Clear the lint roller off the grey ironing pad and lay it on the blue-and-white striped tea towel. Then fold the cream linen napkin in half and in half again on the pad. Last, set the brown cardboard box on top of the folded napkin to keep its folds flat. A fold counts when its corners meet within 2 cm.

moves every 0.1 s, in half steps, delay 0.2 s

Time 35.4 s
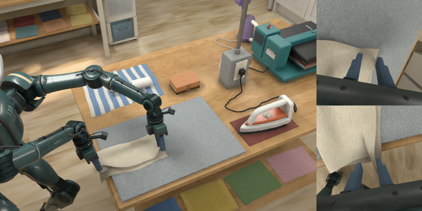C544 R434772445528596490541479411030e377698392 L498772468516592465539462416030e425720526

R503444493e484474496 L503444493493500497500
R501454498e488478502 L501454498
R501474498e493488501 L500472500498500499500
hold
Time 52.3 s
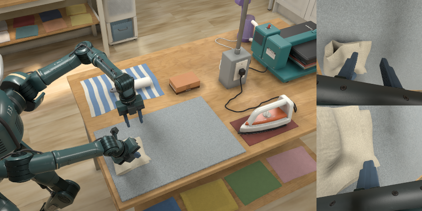C544 R473772460542580543574442535000e385714402 L469756493516598491595488529052e413707555

R498468397513490501500 L547480585518536473539e474512541
R496472401513490501500 L546484582522534474500e476512536
R497474410510492502500 L542488581529532478500e479512530
R498478423508494501500 L540490580533532479500e481508525
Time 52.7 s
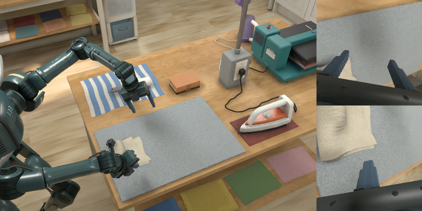C544 R473764440538576552573440534000e381714387 L479751510535594496594465501088e407708564

R500482439508496501500 L540494580534532482500
R499486452506496502500 L540498580534530482500
R500492474 L540500580536530481500
L540502580536530483500
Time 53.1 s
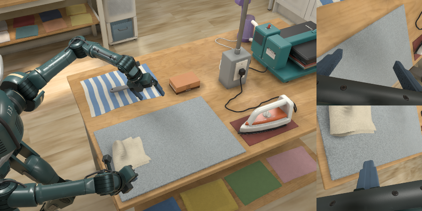C544 R472759423535572559571438533000e379717379 L488749527549587505584455471109e403710570

R499500502 L539504577538528488500
L536508574541526491500
L535508571544524495500e496504505
L534510573544522495500e497502503
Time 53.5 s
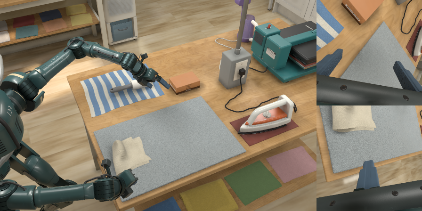C544 R472758420534572560571439534000e379717379 L497749544561578515569457442109e399714574

L533508570544522495500
R500500500502500501500 L530510567541522496500
L527510559536520498500
L525508550531516498500
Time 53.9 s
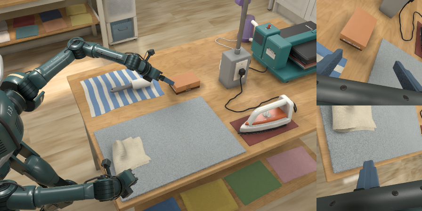C544 R472758420534572560571439534000e379718379 L504751559568568527556476420109e399715575

L522506540528512496500
L517506531520510498500
L507502518512506498500
L501500507
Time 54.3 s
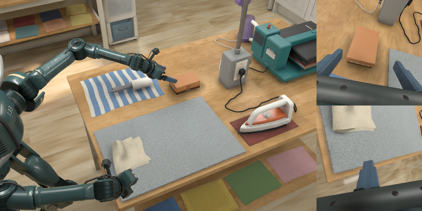C544 R472758420534572561572439533000e379718379 L510753571573560534545496411109e399717576

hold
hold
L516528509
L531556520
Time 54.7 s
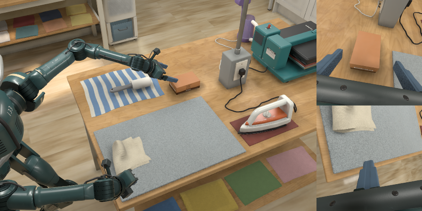C544 R472758420534572561572439533000e379718379 L511753573574557535542500409109e399718576

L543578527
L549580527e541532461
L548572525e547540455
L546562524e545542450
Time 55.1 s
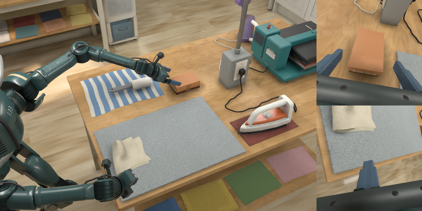C544 R472758420534572561572439533000e379718379 L517763576574557535543500410109e403720572

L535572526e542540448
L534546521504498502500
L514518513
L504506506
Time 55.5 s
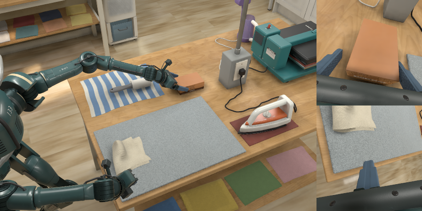C544 R473758420533572561572439533000e379718379 L527778581574557534543499410110e414730559

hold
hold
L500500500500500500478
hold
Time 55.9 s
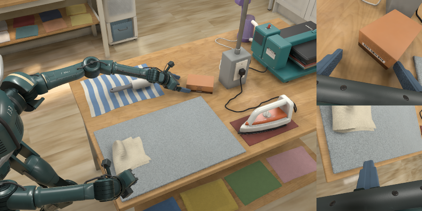C544 R472758420534572561572439533000e379718379 L529780583574557535543500410110e415731558

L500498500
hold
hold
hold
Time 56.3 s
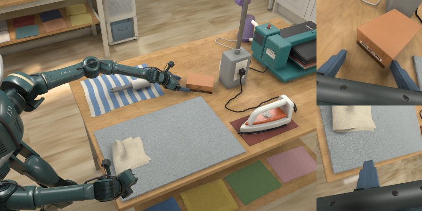C544 R472758420534572561572439533000e379718379 L529780582574557535543500410090e415731558

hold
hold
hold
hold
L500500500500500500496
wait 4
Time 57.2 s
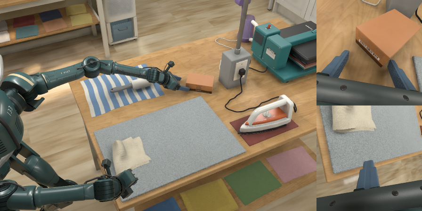C544 R472758420534572561572439533000e379718379 L529780583574557535543500410084e415731558

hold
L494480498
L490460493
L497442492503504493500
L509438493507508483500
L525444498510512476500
